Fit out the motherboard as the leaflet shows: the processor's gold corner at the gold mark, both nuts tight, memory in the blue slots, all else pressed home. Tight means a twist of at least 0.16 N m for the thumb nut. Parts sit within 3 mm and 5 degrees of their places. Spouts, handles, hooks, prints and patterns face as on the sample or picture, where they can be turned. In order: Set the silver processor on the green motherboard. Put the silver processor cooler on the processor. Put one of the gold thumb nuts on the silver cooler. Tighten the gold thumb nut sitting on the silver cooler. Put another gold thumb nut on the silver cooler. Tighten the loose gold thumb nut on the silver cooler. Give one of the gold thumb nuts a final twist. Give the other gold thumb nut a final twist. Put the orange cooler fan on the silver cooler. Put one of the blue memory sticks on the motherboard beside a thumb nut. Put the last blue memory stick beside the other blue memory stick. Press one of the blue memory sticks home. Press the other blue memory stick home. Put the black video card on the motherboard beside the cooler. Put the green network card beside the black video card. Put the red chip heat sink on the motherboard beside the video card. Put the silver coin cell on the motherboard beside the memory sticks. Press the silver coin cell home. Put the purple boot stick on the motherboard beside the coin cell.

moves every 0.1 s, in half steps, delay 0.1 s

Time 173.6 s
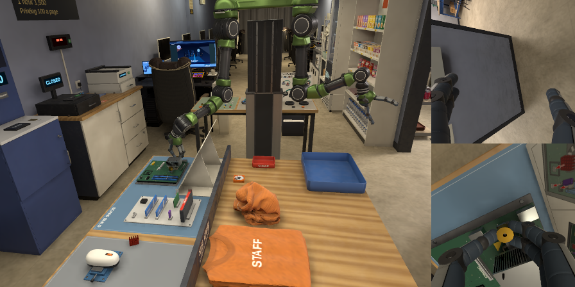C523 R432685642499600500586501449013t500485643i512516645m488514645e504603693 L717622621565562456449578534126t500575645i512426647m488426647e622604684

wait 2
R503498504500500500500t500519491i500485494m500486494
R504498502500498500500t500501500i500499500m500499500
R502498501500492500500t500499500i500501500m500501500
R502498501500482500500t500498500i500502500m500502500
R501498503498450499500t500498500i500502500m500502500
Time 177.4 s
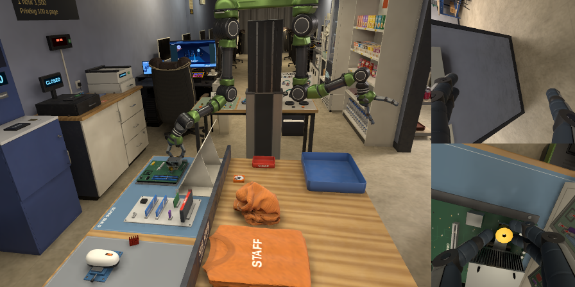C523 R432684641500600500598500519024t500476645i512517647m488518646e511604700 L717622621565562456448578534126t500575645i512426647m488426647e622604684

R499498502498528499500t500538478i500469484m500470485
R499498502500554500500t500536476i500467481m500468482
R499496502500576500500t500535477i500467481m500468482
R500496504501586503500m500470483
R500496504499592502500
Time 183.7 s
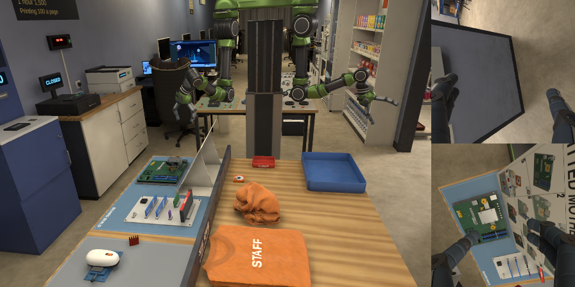C523 R454619629499600500594501467071t500455646i512543647m488543647e507604691 L717622621565562456448578534126t500575645i512426647m488426647e622604684

R624484432491480509500
R624484432488476509500
R626484433485476510500
R627484431484474509500
R625484430484476507500
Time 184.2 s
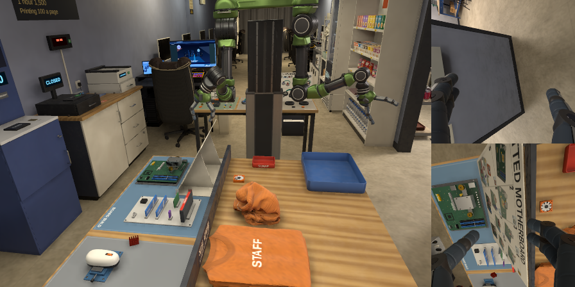C523 R479616614492599493598506481071t500455646i512543647m488543647e511604690 L717622621565562456448578534126t500575645i512426647m488426647e622604684

R625484430485476506500
R623486431486476504500
R623490431487478499500
R619508433490482497500
R613528436495488493500
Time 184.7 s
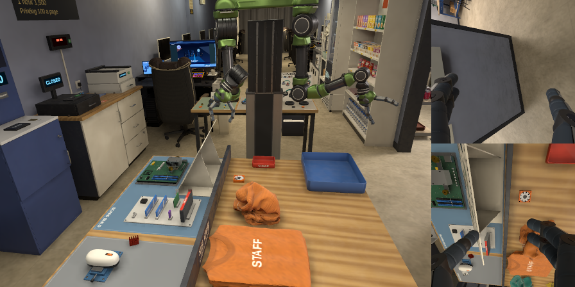C523 R504613599491598482600509496071t500455646i512543647m488543647e516603684 L717622621565562456448578535126t500575645i512426647m488426647e622604684

R592556448504496489500
R570578461509502487500
R544598474517510486500
R524610486520516488500
R510616494523520492500
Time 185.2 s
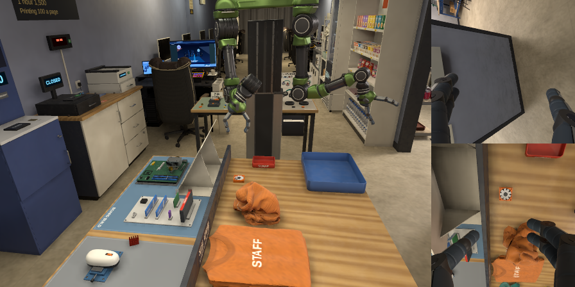C523 R521627590497599487600502497071t500455646i512543647m488543647e520601677 L717622621565562456448578535126t500575645i512426647m488426647e622604684

R503618499523520495500
R500618500518516496500
R499620502
R498620504
R498620504
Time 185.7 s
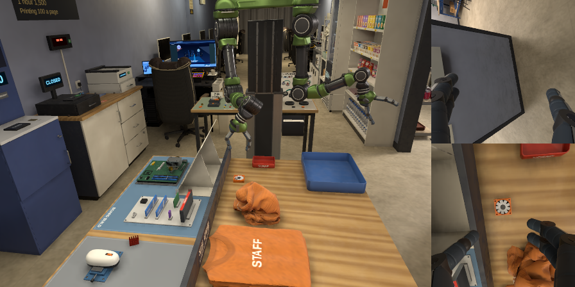C523 R522651589500600500599500486071t500455646i512543647m488543647e521599671 L717622621565562456448578535126t500575645i512426647m488426647e622604684

R497618505
R498618504
R498616504
R498610504
R499588502
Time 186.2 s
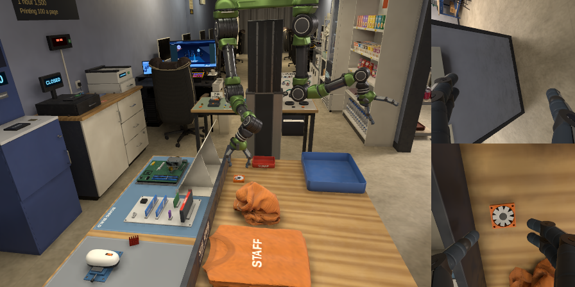C523 R522676589500600500599500486071t500455646i512543647m488543647e521598669 L717622621565562456448578534126t500575645i512426647m488426647e622604684

R498564504
R499536502
hold
hold
hold
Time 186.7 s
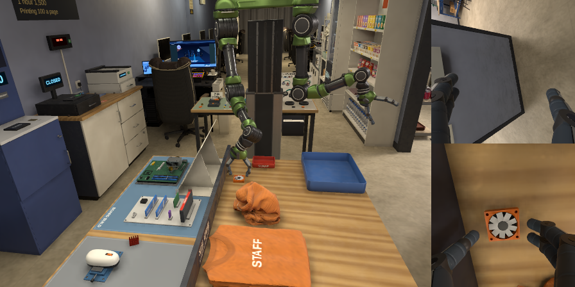C523 R522686589500600500599500486071t500455646i512543647m488543647e522596664 L717622621565562456448578534126t500575645i512426647m488426647e622604684

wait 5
R496498503
hold
hold
hold
hold
R501506503
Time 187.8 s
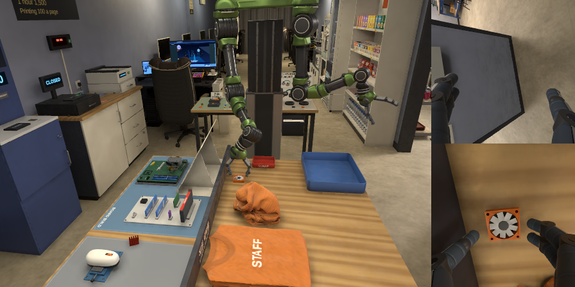C523 R521686589500600500599500486071t500455646i512543647m488543647e522596664 L717622621565562456448578534126t500575645i512426647m488426647e622604684

R501514503
R501524503500498500500
R499530502
R499530502
R499526502
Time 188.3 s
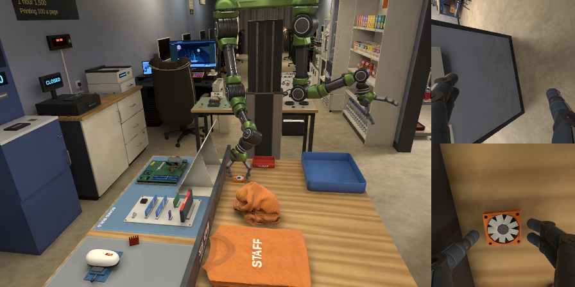C523 R522690589500600500599500486071t500455646i512543647m488543647e522595662 L717622621565562456448578534126t500575645i512426647m488426647e622604684

R499516502
R499508502
hold
Rt500504500i500496500m500496500
Rt500512500i500488500m500488500
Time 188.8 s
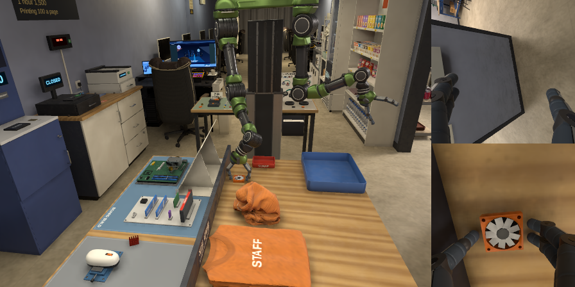C523 R522693589500600500599500486071t500455646i512543647m488543647e523594660 L717622621565562456448578534126t500575645i512426647m488426647e622604684

Rt500512500i500488500m500488500
Rt500505499i500496499m500496499
Rt500520495i500485497m500485497
Rt500537486i500471492m500472492
Rt500545478i500463487m500463487
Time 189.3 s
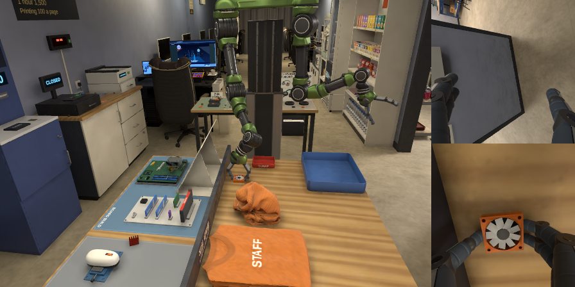C523 R522693589500600500599500486053t500465645i512535646m488535646e523594660 L717622621565562456448578535126t500575645i512426647m488426647e622604684

Rt500542481i500464488m500464488
Ri500463488m500463488
Rt500540483m500464488
Rt500539484i500464489m500464489
Rt500538484i500465489m500465489
hold
R499492502
R499480502
R499454502
R499422502t500537485i500466489m500466489
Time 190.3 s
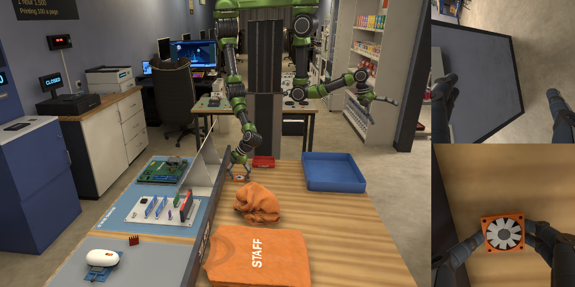C523 R522692589500600500599500486051t500467644i512535646m488535646e523594661 L717622621565562456448578535126t500575645i512426647m488426647e622604684

R499392502
R498372504
R498360504
R499356502
R499354502
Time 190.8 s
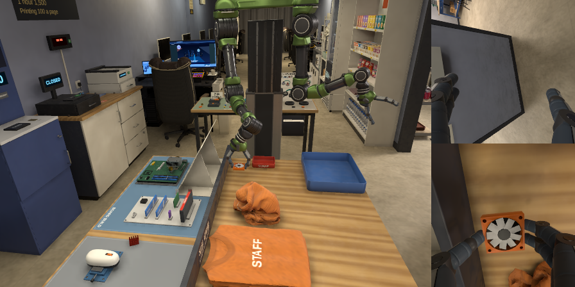C523 R522675589500600500599500486051t500467644i512535646m488535646e521598670 L717622621565562456448578534126t500575645i512426647m488426647e622604684

R499354502
R498354504496496500500
R498354504486488501500
R499354502475482504500
R500354500467482507500
